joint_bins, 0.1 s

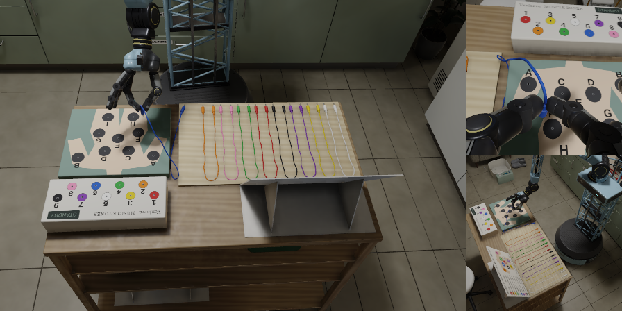R joints 44 53 18 119 -8 -31 68, 717 -300 974, 67 -14 -72, -17 -98 4, 1, tips 0 -13 176, 30 95 176, 0 11 179, -30 95 176. Torso joints 704. Base. Camera 1691 -246 1970, -58 16 -80, 19 98 6

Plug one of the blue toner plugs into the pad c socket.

132 133 131 119 121 132 129 0 128 128 128 128 128 128 128 128 128 128 128 128 128 128 128 128
